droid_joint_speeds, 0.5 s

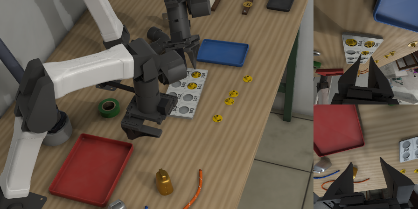R joints 50 30 70 81 87 50, 269 9 107, -5 1 -100, 1 100 1, 75. L joints -16 -14 135 52 58 -97, 301 317 50, 26 -47 -84, 96 18 20, 25. Camera 763 -757 1083, -34 62 -71, 92 37 -12

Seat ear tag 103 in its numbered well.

[0.00, 0.00, 0.00, 0.00, 0.00, 0.00, 0.00, 0.25, 0.76, -0.73, 0.13, 0.03, 0.15, 0.67]
